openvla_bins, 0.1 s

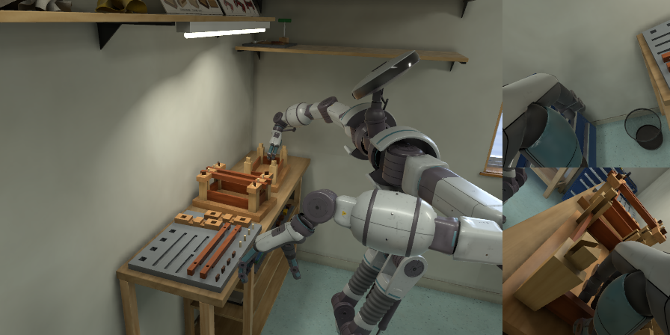R 135 -66 2432, -22 90 38, -27 31 -91, 22, tips 21 37 153, 30 79 155, 5 79 154. L 54 291 1044, -2 93 37, 100 1 2, 119, tips 22 14 152, 30 -130 154, 6 -130 154. Base. Camera 920, 2 -93 -37

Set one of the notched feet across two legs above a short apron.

128 128 128 128 128 128 48 128 128 128 128 128 128 128 128 128 128 128 128 128 128 128 255 128 128 128 128 128 128 128 128 128 128 128 128
